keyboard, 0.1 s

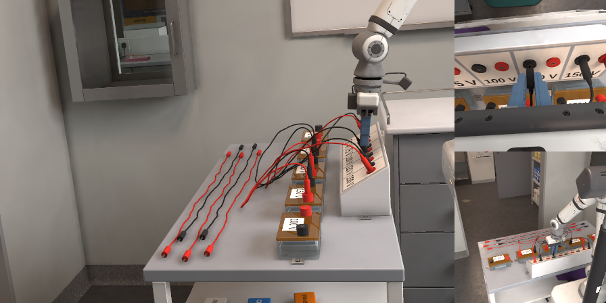R 302 379 1493, -9 100 1, -17 0 -98, 12. Camera 516, -2 25 97, 100 9 0

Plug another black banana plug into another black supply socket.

> d1 f3 s1 x11
